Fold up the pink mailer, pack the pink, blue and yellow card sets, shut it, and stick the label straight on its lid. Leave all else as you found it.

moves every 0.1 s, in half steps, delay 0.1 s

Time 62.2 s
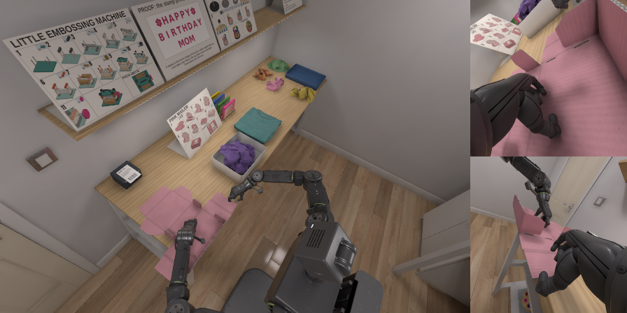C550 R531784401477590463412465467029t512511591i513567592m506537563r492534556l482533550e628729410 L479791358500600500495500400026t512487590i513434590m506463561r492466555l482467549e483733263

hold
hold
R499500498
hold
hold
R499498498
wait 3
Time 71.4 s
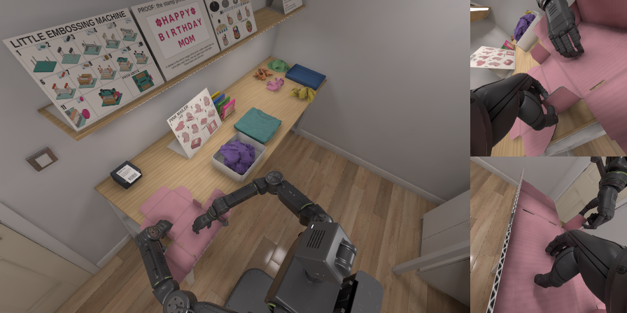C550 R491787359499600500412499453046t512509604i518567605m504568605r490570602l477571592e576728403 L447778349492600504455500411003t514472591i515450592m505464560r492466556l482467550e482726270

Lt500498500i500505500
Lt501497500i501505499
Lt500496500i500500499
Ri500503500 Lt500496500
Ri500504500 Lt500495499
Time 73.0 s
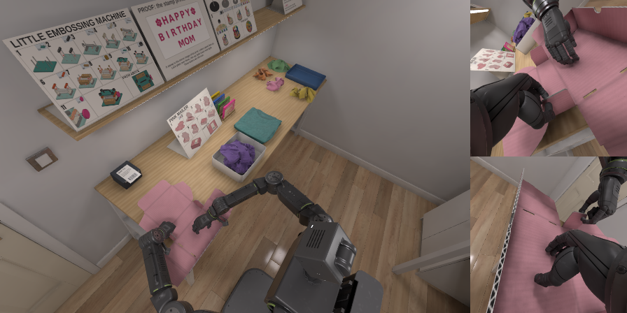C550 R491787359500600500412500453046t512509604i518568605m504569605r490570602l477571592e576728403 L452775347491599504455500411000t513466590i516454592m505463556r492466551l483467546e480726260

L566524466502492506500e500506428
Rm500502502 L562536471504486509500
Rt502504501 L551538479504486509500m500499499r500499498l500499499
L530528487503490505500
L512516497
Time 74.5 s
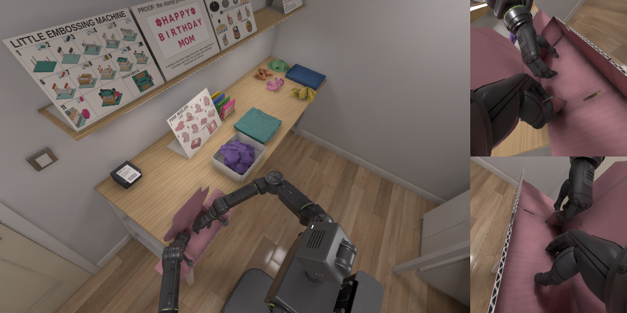C550 R491787360499600500412500453047t513511605i518571606m504570606r490570602l477571592e577728403 L470781338483598506466500406000t515466590i516454591m505462553r491465547l482465543e481729243

Rt501500499i500496500
Rt499497499m500499499
Rt499497500
Ri500498500
Rt499499500m500499500
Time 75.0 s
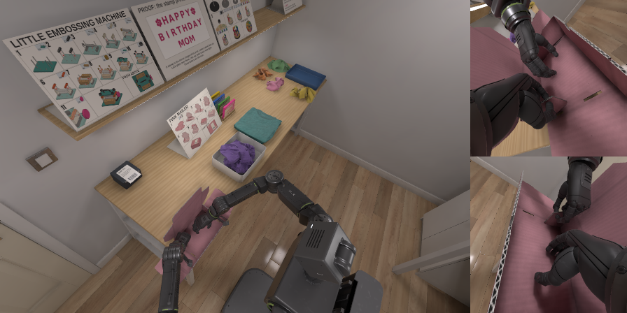C550 R491786359500600500412500453046t513510605i518569605m503569605r490570602l477571592e576727404 L470781339483598507466501406000t515466589i516454591m505462553r491465547l482465543e481729242

hold
hold
hold
R500502500
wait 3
R506458508
R514418517
R525396534499498503500
R537400545498496504500
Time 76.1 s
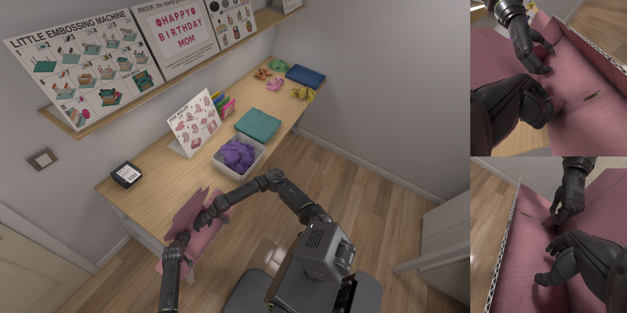C550 R492780361500600500412500453046t513510604i518568605m503569605r490570602l477571592e578724405 L470781339483598507466501406000t515466589i516454591m505462553r491465547l482465543e481729242

R549414563494496506500
R561426577494496509500
R566432589493494512500e602474531
R569438591492494513500e605476524
R568450592492494513500e605482517
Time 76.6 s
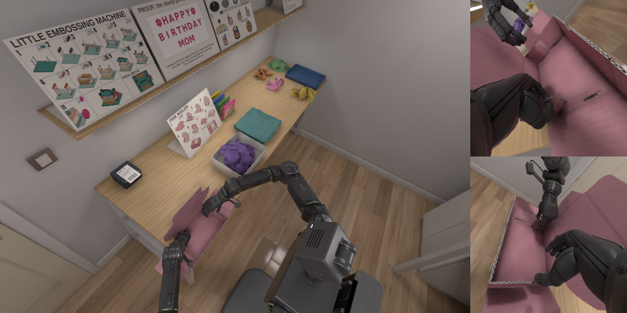C550 R502762374494600498413493451046t513510604i518568605m503569605r490570602l477571592e594716413 L470782339483598507466501406000t515466589i516454591m505462553r491465547l482465543e481729242

R567464595492494513500e595490509
R565486603490494514500
R566504607490492514500
R563518607490492514500
R559528600490494514500
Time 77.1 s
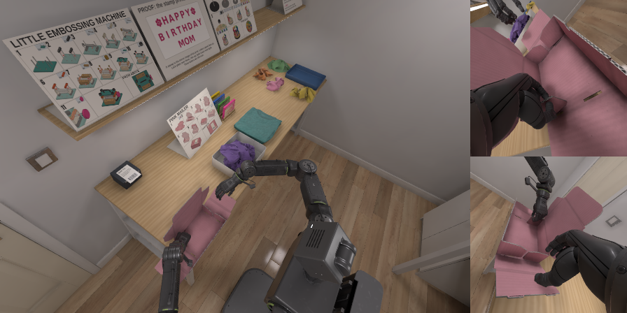C550 R515755393484598491417482448046t513510604i518568605m503569605r490570602l477571592e616715415 L470782339483598507466501406000t515466589i516454591m505462553r491465547l482465543e481729242

R547554582488494515500
R532578560489494517500
R516596535491494515500
R504594514492494513500e486542493
R490576488
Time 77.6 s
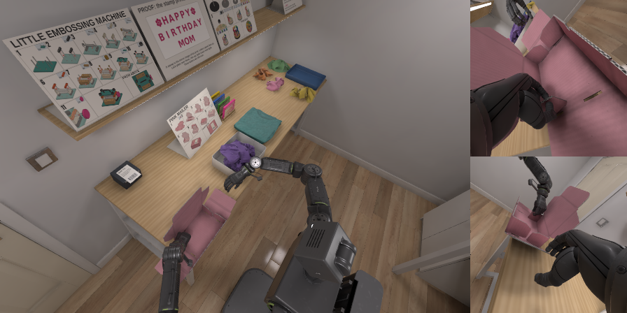C550 R525765411474595482422468446046t513510604i518568605m503569605r490570602l477571592e623721413 L470782339483598507466501406000t515466589i516454591m505462553r491465547l482465543e481729242

R480554470
R483530471 L499514496
R491512482
hold
hold
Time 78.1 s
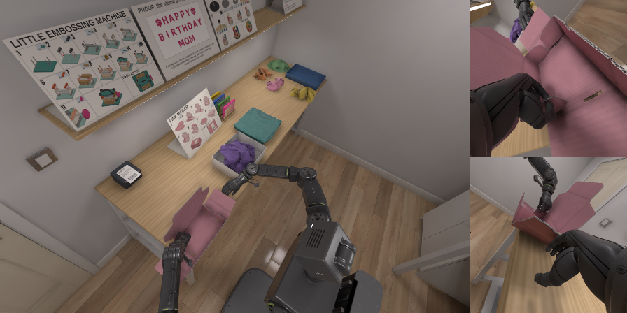C550 R523778409470593478425463445046t513510604i518568605m503569605r490570602l477571592e620726412 L470782339483598507466501406000t515466589i516454591m505462553r491465547l482465543e481729242

R499500498
hold
hold
R498500497
Lt502485492r500499500
R498498497
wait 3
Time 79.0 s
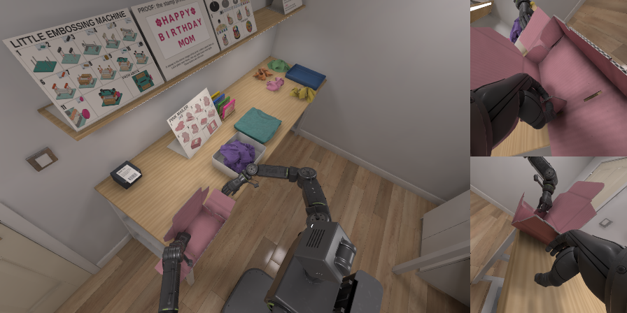C550 R523778408470593478425463445046t513510604i518568605m503569605r490570602l477571592e619726412 L470782339483598507466500406000t515466589i516454591m505462553r491464547l482465543e481729242

R485494474499502503500
R473486451
R465472439498498504500
R463460440498494501500
R461452444498488501500
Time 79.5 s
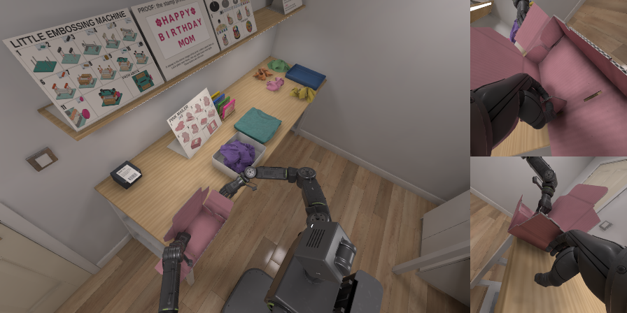C550 R519776402469592478425462446046t513510604i518568605m503568605r490570602l477571592e619726412 L470782339483598507466500406000t515466589i516454591m505462553r491464547l482465543e481729242

R460452443500484500500e460488505
R457460442500482500500e452492503
R456468440498482501500e445498500
R455482443498484501500e447506496
R454492449498486504500t500501500i500499500m501500500r500498500l500499500e448510494
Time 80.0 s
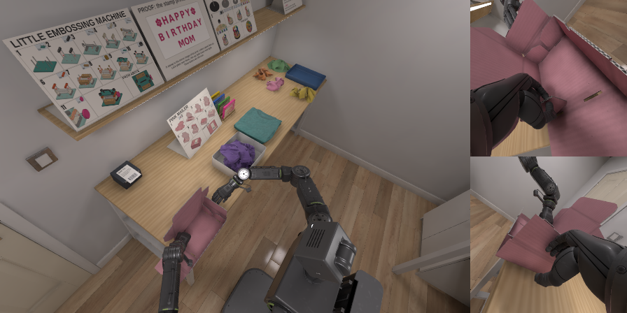C550 R511767390471592474432461438045t513510604i518568605m503568605r490570602l477571592e610725413 L470782339483598507466500406000t515466589i516454591m505462553r491464547l482465543e481729242

R456504455498488504500
R459512460498488501500t500503500i500500501m500499500r500498500l500498500
R464522464500488500500t500505500i500500501r500498500l500498500
R468528466500490500500t500502500i500505501
R477526477i500509501
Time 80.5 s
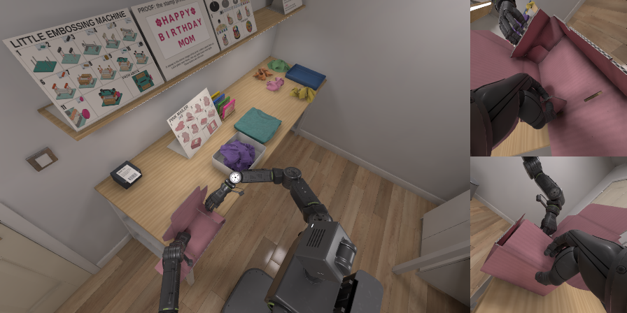C550 R502768381473591470439459432036t513513604i518559604m504565605r490567602l477568592e599727411 L470781339483598507466500406000t515466589i516454591m505462553r491464547l482465543e481729243

Ri500511501
Ri500509501
R499504498502500499500
Ri500501500
Rt500502500r500498500l500498500
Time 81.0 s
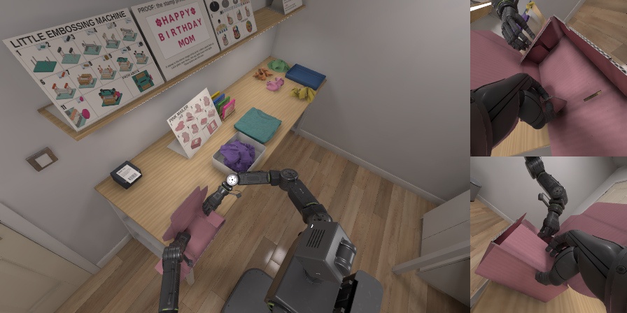C550 R499770378473591469441459431042t513513604i518569606m503566605r490566602l477568592e596730410 L470781339483598507466500406000t515466589i516454591m505462553r491464547l482465543e481729242

R499506498502500499500t500507500i500497500m500499501r500496500l500496500
R493514497508494494500t500508499i500496499m500499500
R487522494516490487500t500508499i500496500
R486530493523490480500m500498500r500498500l500499500
R487534492530492476500
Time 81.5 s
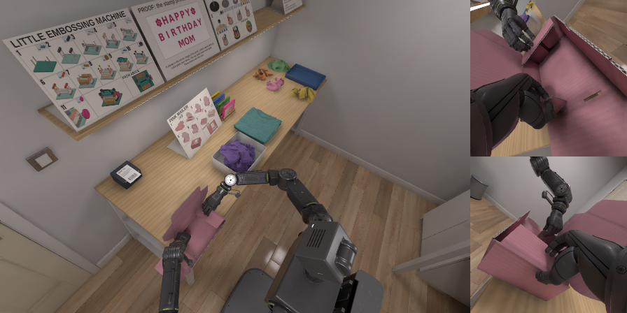C550 R499771378477593472442463427039t513514604i518566605m504566604r490563602l477564592e593729409 L470781339483598507466500406000t515466589i516454591m505462553r491464547l482465543e481729242

R491538494531492477500
R493540497526490481500e458478491 L499512496
R497542499520490487500e465492490 L497502499
R498542501515490490500t501509499r500499500 L497492502
R498540501510490493500i500499500m500499500 L495490503
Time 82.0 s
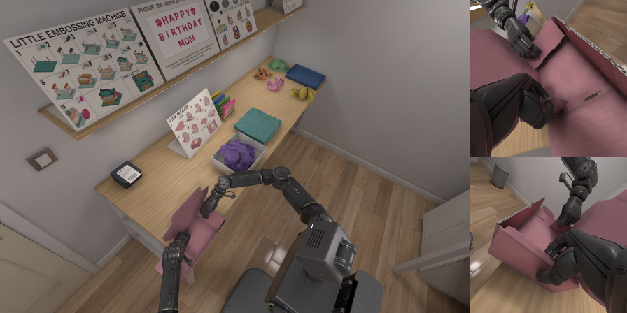C550 R498779378492599490444488418037t512515604i518565605m504564605r490562602l476564592e584724408 L470781339483598506466500406000t515466590i516454591m505462553r491464547l482465543e481729243

R501538502508492494500t501510499i500496499m500497500r500498500l500498500 L498490501
R503530501t500509499i500495499m500496500 Lt502490494i503512491
R504522502t500510498i500495499m500495499r500497500l500498500 Lt502489494i503513491
R502514503503500498500t500511498i500496500m500496499r500497499l500498500 Lt502490495i503512492
R503508505t501511498i500496500m500496500r500496499l500498500 Lt502488493i503513491
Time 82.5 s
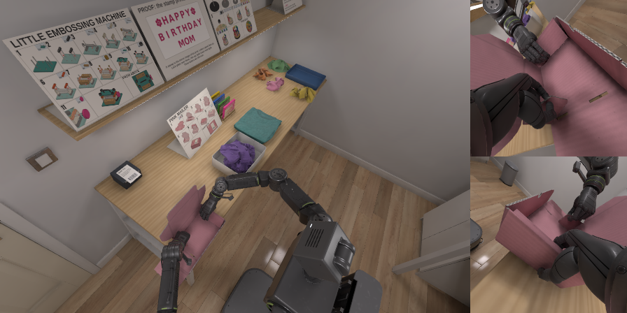C550 R497785379496600494448493415026t513521603i518560604m504560604r490560602l476562592e581726406 L469780339483598506466500406000t515466590i516454591m505462553r491464547l482465543e480728243

R503504505505500497500t501512498i500496500l501498500 Lt502487492i503514490
R503504505505500497500t501512497i500495499m500496499l501497500 Lt502485491i504516488
R505502504505500497500t500513497i500494499m500495499r500497500l500497500
R505500504t500513496i500493498m500494498r500497500l500497500
R504498502502498499500t501513496i499493498m500494499r500499500
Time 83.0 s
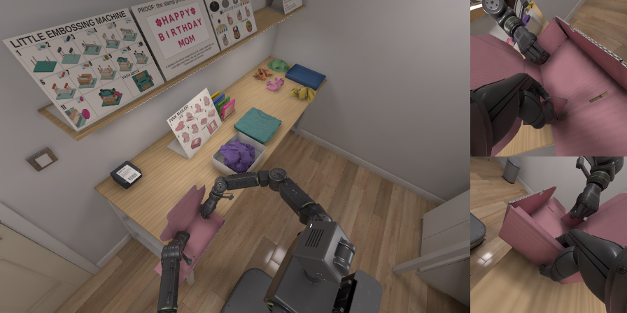C550 R498786380498600497448497415017t513527603i518556604m504556604r490556601l477558592e580725406 L469780339483598506466500406000t515466590i516454592m505462553r491464547l482465543e480728243

R504496502502498499500t501514495i499493498m500494498r500499500l500498500
R503496501502498499500t501514495i500493498r500499500l500498500
Rt501515495i500492498m500494498l500498500
Rt501515495i500492498m500494498r500498500l500498500
Rt501516494i500491498m500493498l500498500
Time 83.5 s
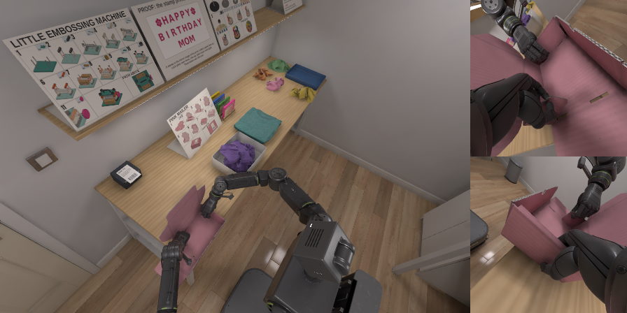C550 R498785381499600499449498414008t513532602i517552604m503552604r490554601l477554592e580725406 L469780339483598506466500406000t515466590i516455592m505462553r491464547l482465543e480728243

Rt501518493i500490497m500493498r500498500l500498500
Rt502519492i499489496m501492497r500498500l500498500
Rt502521491i499489496m501491497l500498500 Lt502488493i503512491
Rt502522490i499488495m500491496r500498499l500498500 L502502499500500500500t500496498i501505498
R501498497t502521491i500489496m500491496r500497499 L502504499500498500500t500501500i500499500
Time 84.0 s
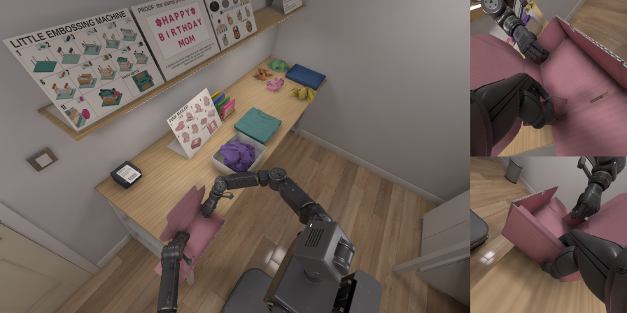C550 R498785381499600499449498414006t513533603i517551604m504551604r490552602l477551592e580725406 L469780339483598506466500406000t515466590i516454592m505462553r491464547l482465543e480728243

R501496497500498500500t501519491i500490496 L502506496t500502500
R501496497t501517493i500491497r500499500l501498499 L502500496t500501500
R501496497t501515494i500492497m500492497 L504468495504502509500i500499500
Rt501514495m500493497 L509436499507506517500t500502500i499497500
Rt500512495i499493498l500500501 L533428517511508524500t500509501i499492500m500501503r500500501l500500501
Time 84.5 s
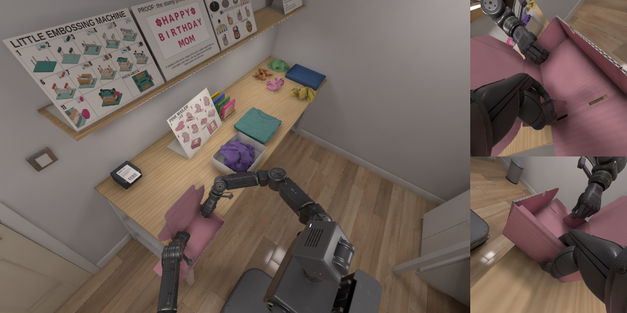C550 R498785380499600499450498413006t513533603i518551604m503550604r490551601l477550591e580725406 L469778339481598507467500406000t515468590i516453592m505462553r491464547l482465543e480728242

Rt500511496l500501500 L559442535514510524500t499512499i498487500m500501506r500502505l500502504
Rt500510496i499494498m501494497l500499500 L584462555515512523500t498516501i498484500m500501506r500501504l500501503e496498534
Rt499509497i500494498 L598476565517512522500t498512501i499487500m500500505l501501505
Ri500495498 L606482569516512521500t498509500m500500504r500502503
Rt499509497 L607484571518512520500r500502503l501501503
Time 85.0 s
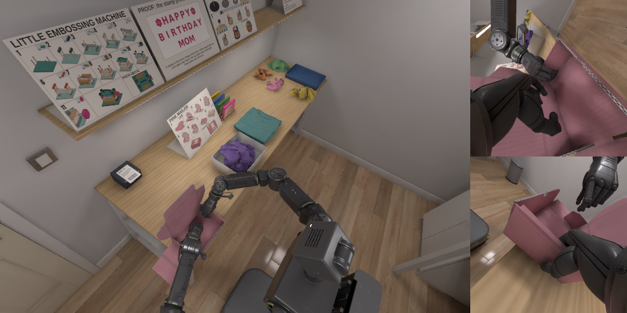C550 R498785380499600499450498414006t513532603i517551605m504550604r490551601l477550592e580725406 L483768349465592519459503409025t513486592i513434592m505463560r491465551l482467547e479725245

R503498498t499510496i500494498m500493497 L605488572518512520500t500502499
L601492577517510518500r500500501l500500501
L589500585510506512500r500499501
Rt499511496 L579512591
L566522589502502503500r500499501
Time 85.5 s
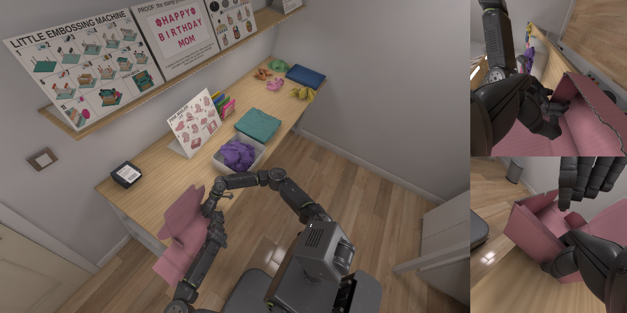C550 R498785380499600499450499414006t513532603i517551604m504550604r490551601l477549592e580725406 L504766366455584530452507412028t513489590i513432592m505463562r492467554l482467550e483733262

L552530576
L531534547
L516536521e516516521
L504536502
L501532497
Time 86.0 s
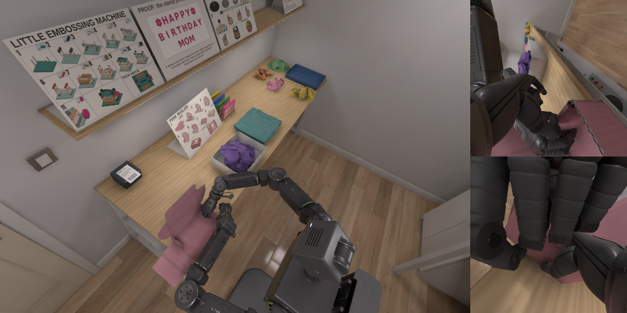C550 R498785380499600499450498414006t513532603i517551604m504550604r490551601l477549592e580725406 L512772379455583531452506413028t512489590i513432592m505463562r492466555l482467550e489738277

L498528497t503501500
hold
Rt501511496i500496499 Lt508502501
Rt501511497 Lt511503501
Rt501510497 Lt513503501
Lt514503501
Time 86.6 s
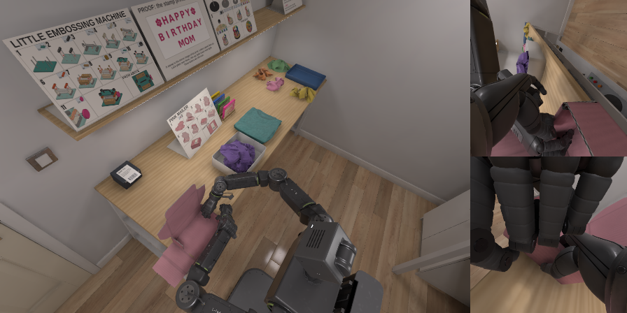C550 R499785380499600499450498414007t512531604i517550605m504550604r490551601l477549592e580725406 L513774378454583531452505413027t505487589i513432592m505463562r492466555l482467550e490738278

Rt501509497i500497499
Rt501506498i500498499m500496498 Lt515503501
Rt500502500i500499500m500499500 Lt516503501
R500496500500502500500t500499500i500501500m500501500r500501500l500501500 Lt518504501
Rm500501500r500502500l500502500
R500498500500504500500t500499500i500502500m500502500r500503500l500503500 Lt518504500
Rt500498500i500503500m500503500r500503500l500503500 Lt519503500
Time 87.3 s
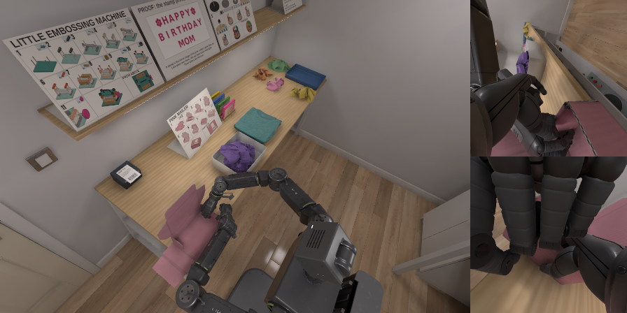C550 R499785380499600499449498414010t512529604i517551605m504551605r490551601l477550592e580725406 L513773379453583531451505413028t508488590i513432592m505463562r492466555l482467550e490738278

Rt500493500i500506500m500505500r500505500l500507500
Rt501493500i500504500m500505500l500508500 Lt519503500
Rr500503501
Ri500501501 Lt520504499
hold
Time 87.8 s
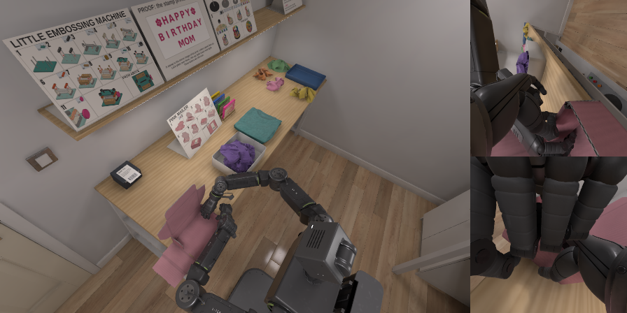C550 R499785380499600499448498415022t512522604i517557605m504557605r490557602l477559592e580725406 L513773379453583531451505413028t508488590i513432592m505463562r492466555l482467550e490738278

hold
R501500502m500501501 Lt520504499
Lt521504499
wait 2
R498502501500498500500t500503500i500496500m500497500r500497500l500497500 L496520498
Ri500497499m500498499r500495500l500495500 L496514498
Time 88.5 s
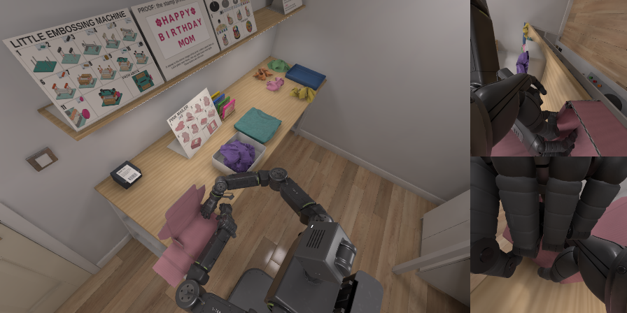C550 R499785380499600499448498415024t512521604i517558606m504558606r490558602l477560592e580725406 L513773379453583531451505413028t510488590i513432592m505463562r492466555l482467550e490738278

R500504500500496500500t501514497i500492498m500496499 L496508498
R500504500t500503500i500498500m500496500 L498506497
Rt501507498i500496499m500497499
Rt501508497i500494498m500498499r500496500l500496500 L496512498t510503499
Rt501513496i500492498m500496499r500495500l500494500
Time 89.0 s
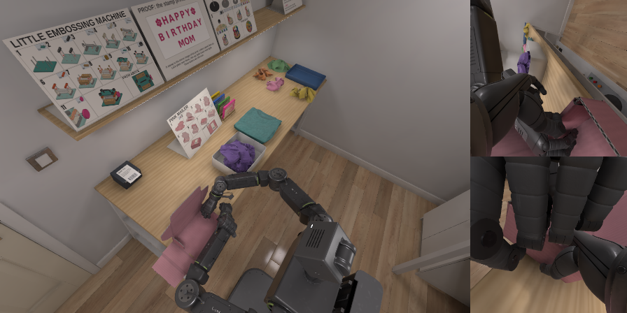C550 R499785380499600499450498414011t513529603i517552605m504553605r490553602l477555592e580725406 L513771379454583530451505413029t518489591i513432592m505463562r492466555l482467550e489737278

Rt502520491i499487496m500494498 Lt507503499
Rt503524488i499484494m500494498r500495498 Lt506503499
Rt503524487i499483493m500493497r500495498l500498500 Lt505503499
Rm500493498
Rt503524488 Lt504503500
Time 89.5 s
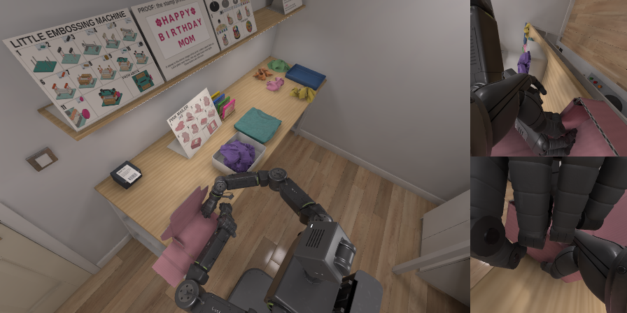C550 R499785380499600499450498413005t513533603i516550605m504550604r489550602l477549592e580725406 L513771379454584531451505413029t518489591i513432592m505463562r492466555l482467550e489737278

Rl501498499 Lt506503500
R499500498t503523489 Lt505503500
Rt503522489i502485494m500495497l500499500 Lt504503500
Rt503521490i502486495m500495498 Lt503503500
Rt502520491 Lt502503500
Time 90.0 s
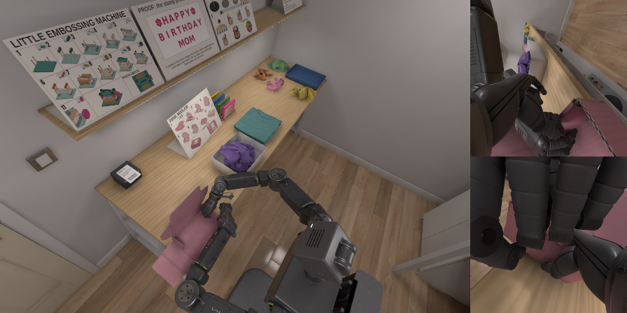C550 R499785380499600499450498413005t513532603i518550605m503550604r489549602l476549592e580725406 L513772379454584531451506413029t516490591i513432592m505463562r492466555l482467550e489737278

Rt502519491i498487495m501496498r501497499 Lt502502500
Rt501519492l500498500 Lt502502500
Rt501518492i499488495 Lt502502500
Lt501502500
Rl501500499
L496512498
